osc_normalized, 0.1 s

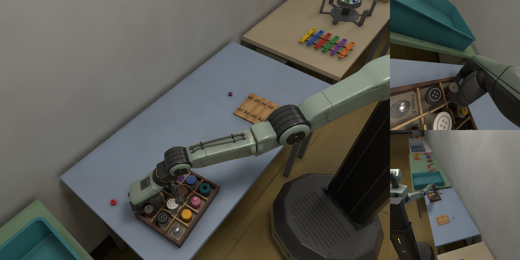R 897 -147 50, 0 -1 -100, 97 -26 1, 14, tips 21 32 148, 22 75 150, 8 54 76, -13 52 68. Base. Camera 916 355 1025, -25 -59 -77, -90 43 -4

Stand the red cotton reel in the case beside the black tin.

[0.000, 0.000, 0.000, 0.000, 0.000, 0.000, 1.00, -0.007, -0.036, 0.007, -0.008, 0.029, 0.011, 0.000, 0.000, 0.000, 0.000, 0.000, 0.000, 0.000, 0.000, 0.000]
